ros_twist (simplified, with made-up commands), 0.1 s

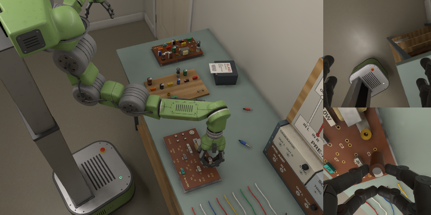R 374 -615 90, -16 -20 -97, 79 -62 0, 19, tips 19 -17 147, 18 18 146, -18 7 143, -18 -7 143. L 441 446 191, 0 0 -100, 80 -60 0, 126, tips 18 74 147, 18 -74 147, -18 -74 147, -18 74 147. Base. Camera -102 -962 1124, 36 52 -77, 82 -58 -1

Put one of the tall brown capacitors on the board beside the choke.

right_twist: {linear: {x: -0.007, y: 0.000, z: -0.004}, angular: {x: 0.00, y: 0.00, z: 0.00}}
right_gripper: {position: 0.005}
right_thumb: {thumb_x: 0.000, thumb_y: 0.000, thumb_z: 0.000}
right_index: {index_x: 0.000, index_y: 0.000, index_z: 0.000}
right_middle: {middle_x: 0.000, middle_y: 0.000, middle_z: 0.000}
right_ring: {ring_x: 0.000, ring_y: 0.000, ring_z: 0.000}
left_twist: {linear: {x: 0.000, y: 0.000, z: 0.000}, angular: {x: 0.00, y: 0.00, z: 0.00}}
left_gripper: {position: 0.126}
left_thumb: {thumb_x: 0.000, thumb_y: 0.000, thumb_z: 0.000}
left_index: {index_x: 0.000, index_y: 0.000, index_z: 0.000}
left_middle: {middle_x: 0.000, middle_y: 0.000, middle_z: 0.000}
left_ring: {ring_x: 0.000, ring_y: 0.000, ring_z: 0.000}
cmd_vel: {linear: {x: 0.000, y: 0.000}, angular: {z: 0.00}}
